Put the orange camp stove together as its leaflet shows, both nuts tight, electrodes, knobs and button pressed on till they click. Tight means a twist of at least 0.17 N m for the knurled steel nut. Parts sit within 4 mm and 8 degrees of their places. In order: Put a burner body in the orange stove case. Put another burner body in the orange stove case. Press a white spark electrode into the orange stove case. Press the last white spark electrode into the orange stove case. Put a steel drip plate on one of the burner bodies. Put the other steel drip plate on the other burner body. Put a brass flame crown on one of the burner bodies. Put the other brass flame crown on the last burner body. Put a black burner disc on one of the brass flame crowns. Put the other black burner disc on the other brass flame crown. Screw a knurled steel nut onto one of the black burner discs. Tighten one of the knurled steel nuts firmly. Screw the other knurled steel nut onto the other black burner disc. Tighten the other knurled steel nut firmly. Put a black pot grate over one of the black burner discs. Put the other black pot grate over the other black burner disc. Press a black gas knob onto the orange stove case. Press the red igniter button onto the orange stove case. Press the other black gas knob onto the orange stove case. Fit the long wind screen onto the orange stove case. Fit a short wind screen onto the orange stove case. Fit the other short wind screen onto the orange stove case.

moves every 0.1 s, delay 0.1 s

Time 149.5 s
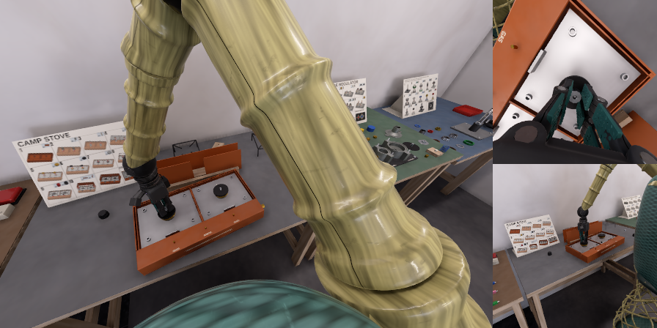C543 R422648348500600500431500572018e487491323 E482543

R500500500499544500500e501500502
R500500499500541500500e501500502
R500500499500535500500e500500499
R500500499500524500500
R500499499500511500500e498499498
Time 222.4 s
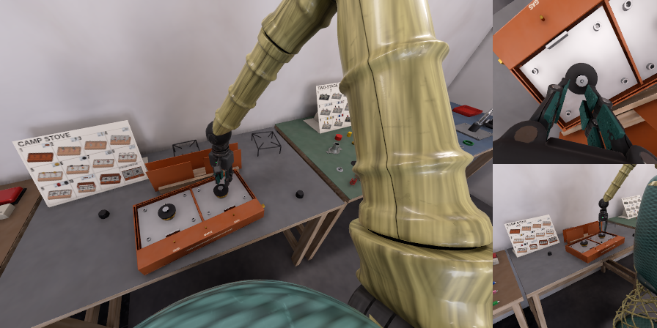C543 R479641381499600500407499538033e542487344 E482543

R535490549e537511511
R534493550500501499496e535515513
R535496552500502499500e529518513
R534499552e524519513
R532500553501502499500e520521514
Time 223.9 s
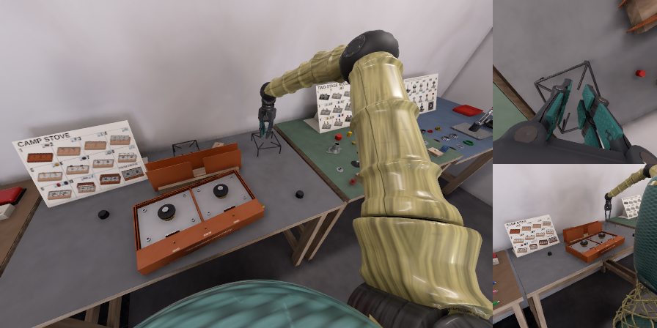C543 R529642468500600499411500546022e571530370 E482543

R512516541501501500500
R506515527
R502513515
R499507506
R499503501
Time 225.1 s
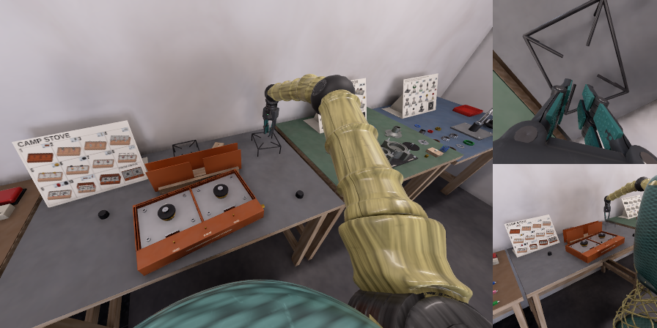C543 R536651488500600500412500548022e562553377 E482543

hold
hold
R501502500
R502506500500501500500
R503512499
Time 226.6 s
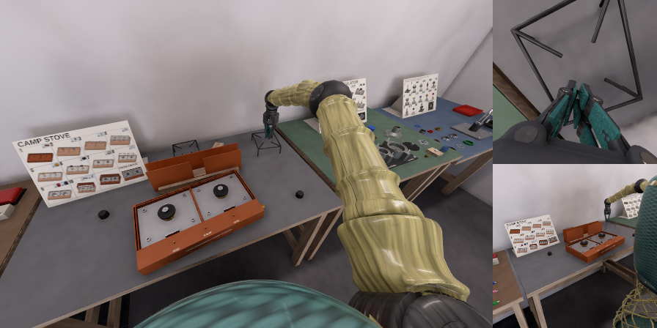C543 R537659488500600500412500548005e562557378 E482543

hold
hold
R500493496
R500487490500498500500
R500480478500493500500e521467491
R499475464499488500500e530456485
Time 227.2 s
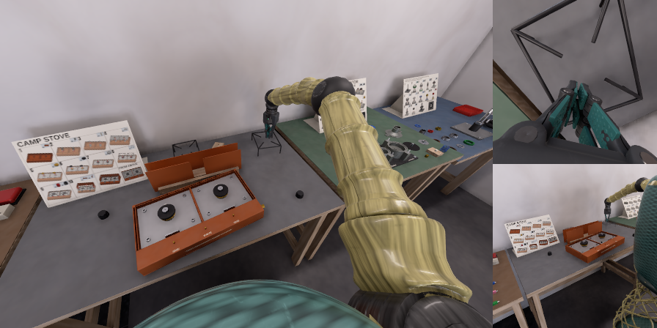C543 R537657486500600501412500547005e564552377 E482543

R498475452499484500500
R496478444499482500500
R493481441498480500500
R489483441498479500500e528465477
R487486442498478500500
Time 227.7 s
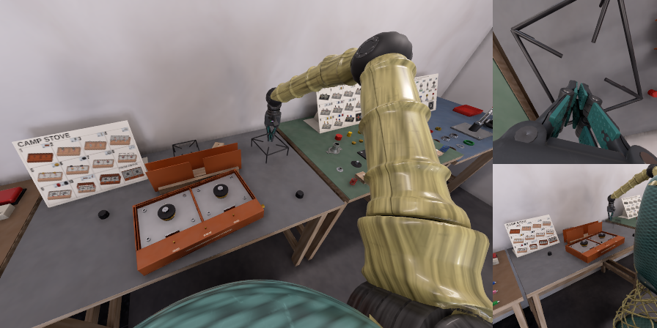C543 R535645460501600502402500518005e580526366 E482543

R484488442498478500500
R480489443498478500500
R475490444498477500500e511482486
R471491446498476500500e507485489
R468493448498476500500e500486491
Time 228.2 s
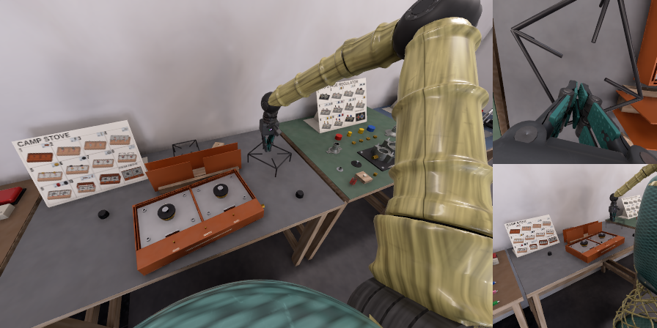C543 R526639429500600501403500476005e590510355 E482543

R464493451498476500500e494488494
R461493453499476499500e489490497
R457494455499476499500e484492500
R455496458499477500500e479494502
R452498462499477500500e474497505
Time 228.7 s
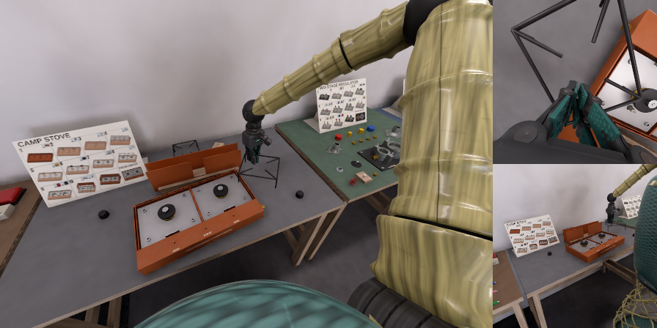C543 R505636403501600501424501435005e585503352 E482543

R449499465499477500500e470499507
R448501468499478500500e465502509
R447503471499479500500e462504510
R448506474499480500500e460507511
R451509478499482501500e461510511
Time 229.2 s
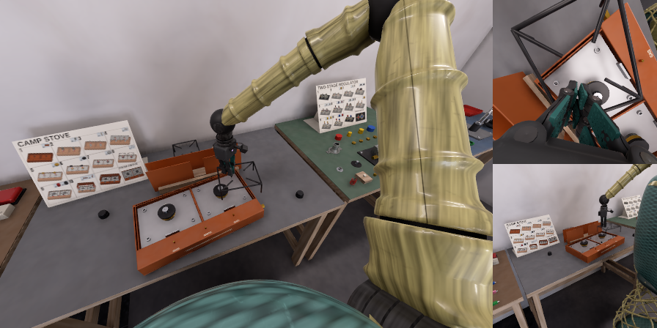C543 R478636384501600500458501409005e567502355 E482543

R462510485500487501500e469511509
R474510491500492500500
R486509495500496500500
R494507498500498501500
R498503499
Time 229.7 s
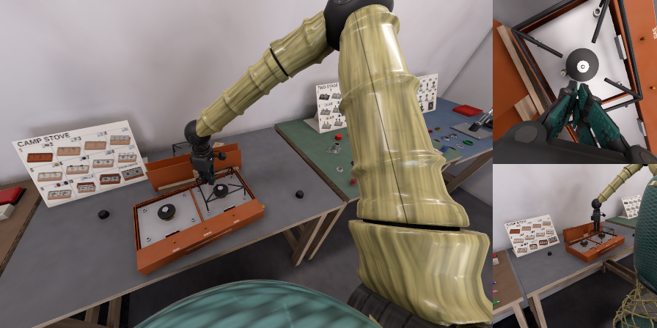C543 R460642377501600500478500402005e551507360 E482543

hold
R500499500500500499500
hold
hold
hold
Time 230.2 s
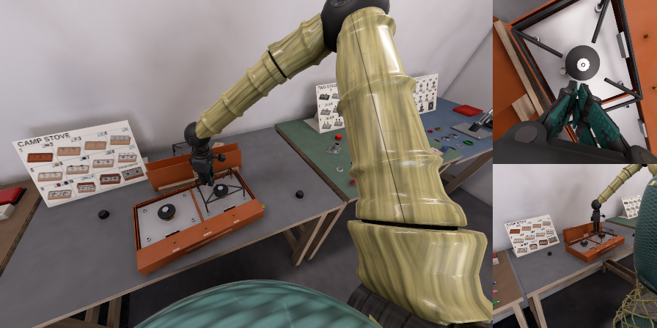C543 R460643377500600500479500402005e551507360 E482543

hold
hold
hold
R501500500
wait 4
R501499499499499500500
hold
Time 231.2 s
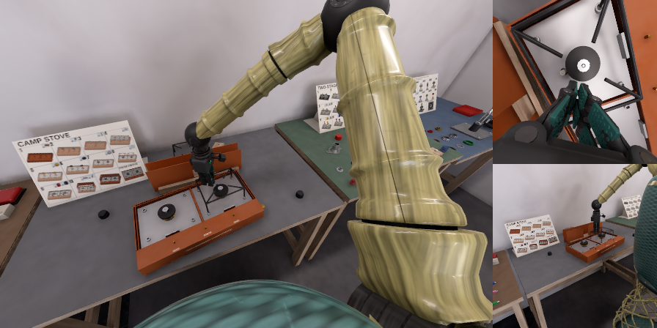C543 R460643377500600500479500402005e551507360 E482543

R501501499
R500502499
R499503499
R500504500
R500505500
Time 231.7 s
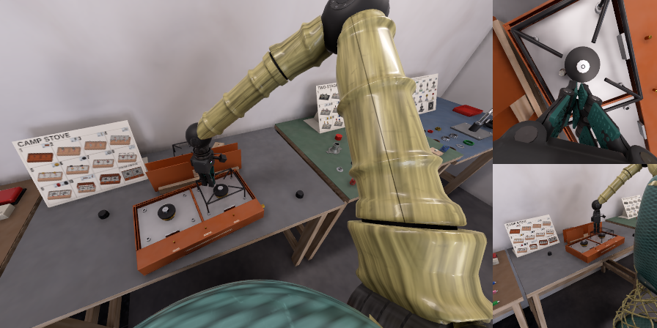C543 R461644377500600499480499402005e551508361 E482543

R500505500
R500505499
R500503499
R500499500
R500499500
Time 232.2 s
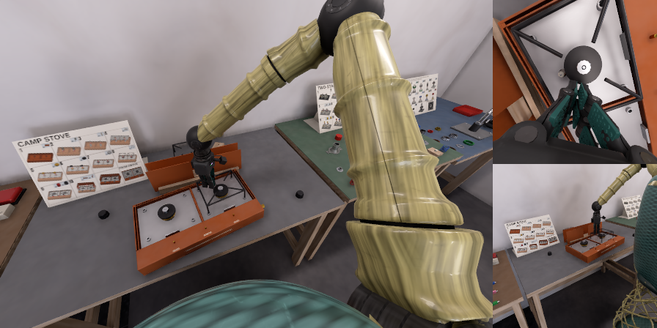C543 R461646377500600499480499402005e550509361 E482543

hold
hold
hold
hold
R500500500500500500514
R500500499500500500508
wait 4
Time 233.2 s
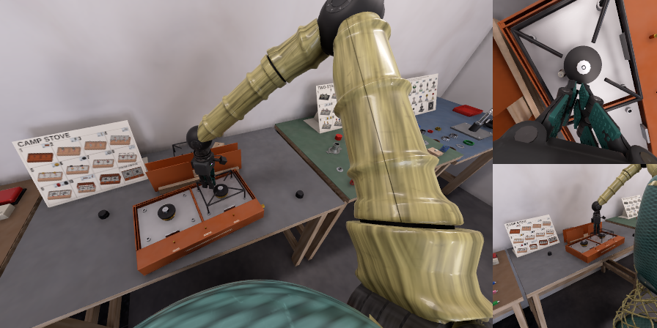C543 R461646376500600499480499402014e550509361 E482543

hold
hold
R500493500
R499485501
R494474507500496500500
R487467515500490500505e508497498
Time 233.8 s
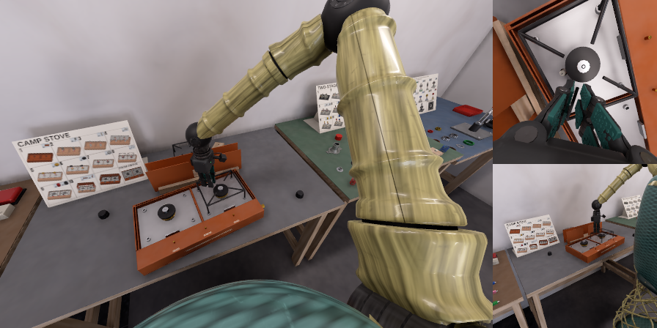C543 R460642377500600499481499402014e551508360 E482543

R478467527500482500500e503508505
R470473537500475500500e494517511
R466481543500472500500e485524514
R463487545500470500500e478529515
R463493546501469500500e472531515
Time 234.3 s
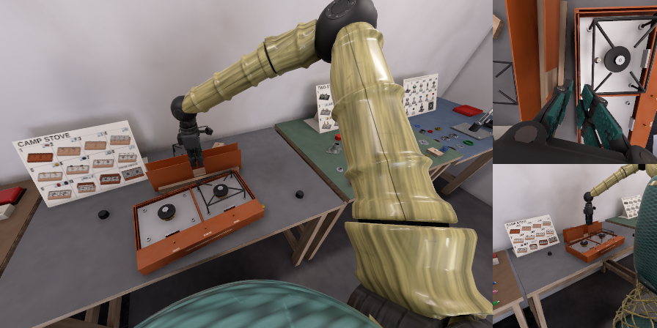C543 R446627395500600499522499402019e550513363 E482543

R462497547501469500500e468533514
R462501547501469500505e464536513
R462504546501469500500e461538510
R463510545501470501500e458539507
R465519543501471501500e455544505
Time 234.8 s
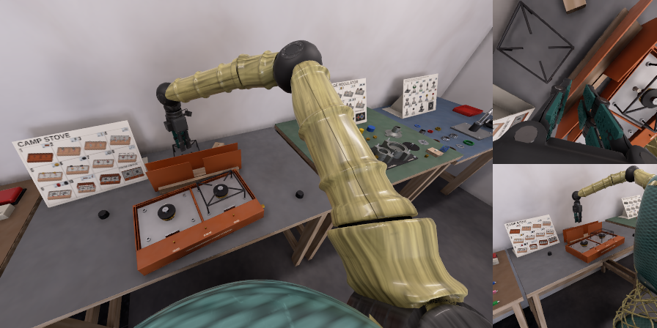C543 R426626421500600498572498431024e532532371 E482543

R468530540502473500500e455548502
R472538534502477500500
R480540523501484501503
R488537513502491501503
R495528506502496500496
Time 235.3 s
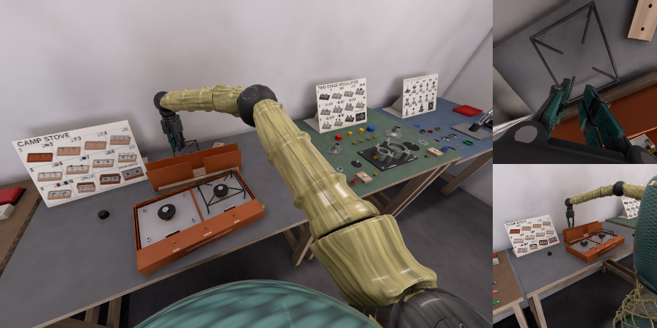C543 R412644439500600498594499465027e509557371 E482543

R498519502
R499511500
R500504500
hold
R500500499
